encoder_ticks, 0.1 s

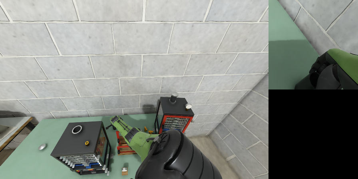R joints 28 15 38 -33 18, 596 -348 782, -2 -4 -100, 93 -36 0, 39, tips 15 19 124, 24 73 126, 6 73 125, -10 40 66. Torso joints 843. Base. Head -51 36. Camera 105 -68 1614, 51 -63 -59, -78 -63 0
2372,2214,2482,1677,2247,39,15,19,124,24,73,126,6,73,125,-10,40,66,843,0,0,2048,1467,2458

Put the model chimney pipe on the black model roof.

2372,2214,2482,1677,2247,31,15,23,124,24,68,126,6,68,125,-10,40,67,843,0,0,2048,1467,2457
